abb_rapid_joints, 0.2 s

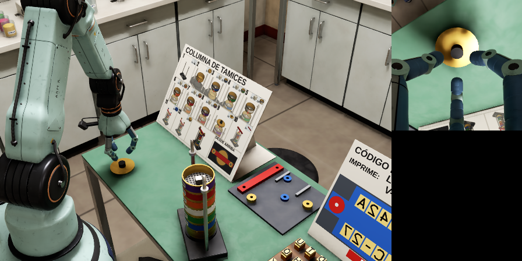R joints -39 25 127 -7 25 12, 301 242 71, 1 0 -100, 84 54 1, 39, tips 0 -28 147, 24 14 147, -24 14 146. Torso joints 321. Base. Camera -131 -763 922, 47 65 -59, 79 -61 -4
MoveAbsJ [-38.7,25.2,127.0,-6.7,24.6,12.1], vmax, fine, tool0;
g_MoveTo 39.4;
Set_thumb [0.0,-27.8,146.6];
Set_index [24.1,13.9,146.7];
Set_middle [-23.7,14.0,146.3];
Set_torso [321.2];
Set_base [0.0,0.0,0.0];

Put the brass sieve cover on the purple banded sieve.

MoveAbsJ [-38.5,26.0,127.0,-6.6,23.8,12.1], vmax, fine, tool0;
g_MoveTo 39.8;
Set_thumb [0.0,-27.4,146.5];
Set_index [24.3,14.1,146.8];
Set_middle [-23.5,13.7,146.3];
Set_base [-0.1,0.1,0.0];
